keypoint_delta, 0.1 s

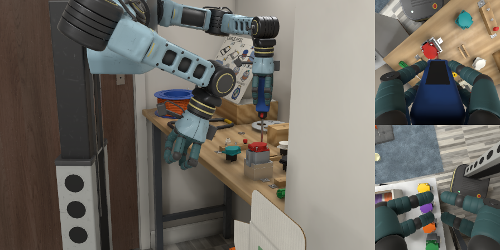R -36 379 979, -43 90 -8, -17 0 98, 9, tips 19 -13 109, 19 12 109, -19 13 109, -19 -13 109. L 231 328 1431, 0 100 0, 26 0 97, 32, tips 19 25 130, 19 -24 130, -19 -25 130, -19 26 131. Base. Camera 575, 0 28 96, 100 1 0

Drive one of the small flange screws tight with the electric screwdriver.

R500500500t500500500i500500500m500500500r500500500 L494503507500501480508500509t499477493i503536482m503539479r503461480 B500500500
